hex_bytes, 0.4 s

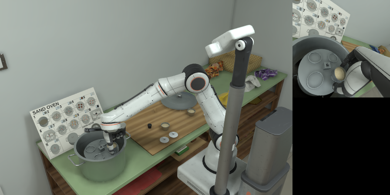R -204 961 1112, 0 100 0, -6 0 100, 39, tips 21 25 177, 22 109 178, 9 62 105, -14 56 92, -30 55 84. Base. Camera 1110, -1 51 86, 100 2 0

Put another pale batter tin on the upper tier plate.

7E38166C1800800800B58800800800800800800800800800800800800800800800800800800
